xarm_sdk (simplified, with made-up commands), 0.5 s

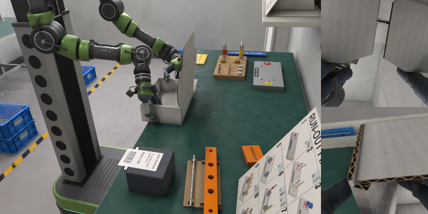R 445 -189 824, 26 0 -96, -1 100 0, 35, tips 0 -15 146, 12 37 147, -12 35 147. L 469 47 880, 12 -98 -16, 99 14 -8, 55, tips 0 37 146, 12 -37 147, -12 -34 146. Base. Camera 780 -1059 1417, -29 81 -51, 95 30 -7
right.set_servo_cartesian([445.4, -189.2, 823.5, 179.9, 15.3, -179.5])
right.set_gripper_position(234)
right.move_thumb(0.0, -15.5, 145.5)
right.move_index(11.5, 37.1, 146.8)
right.move_middle(-11.5, 35.4, 146.5)
left.set_servo_cartesian([469.5, 46.6, 880.4, -153.8, 79.8, 123.7])
left.set_gripper_position(371)
left.move_thumb(0.0, 36.6, 145.7)
left.move_index(11.5, -36.6, 146.9)
left.move_middle(-11.5, -34.4, 146.0)
base.move(0.0, 0.0, 0.0)

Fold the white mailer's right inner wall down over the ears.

right.set_servo_cartesian([446.2, -189.6, 822.2, 180.1, 15.3, -179.4])
right.set_gripper_position(0)
right.move_thumb(0.0, 11.8, 130.7)
right.move_index(11.5, 12.3, 141.7)
right.move_middle(-11.5, 11.7, 141.4)
left.set_servo_cartesian([468.0, 45.8, 874.9, -158.3, 80.3, 119.3])
left.set_gripper_position(359)
left.move_thumb(0.0, 36.1, 145.6)
left.move_index(11.5, -34.9, 147.0)
left.move_middle(-11.5, -34.8, 146.0)
base.move(0.0, -0.1, 0.0)
